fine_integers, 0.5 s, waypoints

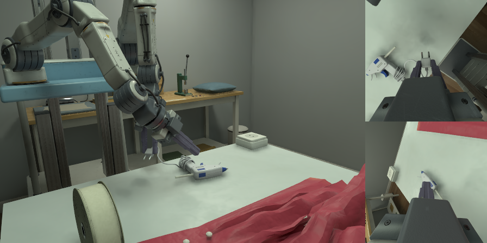R 757 184 982, 5 71 -71, 35 -67 -65, 0. L 601 113 956, 14 -13 -98, -77 -64 -3, 25. Camera 1362 -214 1242, -83 50 -23, 52 85 -4
75730,18390,98189,-23313,-4015,-2343,0,60094,11338,95563,27785,-13128,2866,2471

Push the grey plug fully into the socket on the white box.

73793,22644,96986,-24087,-4312,-1663,0,54076,18612,94735,26074,-17491,-1884,30
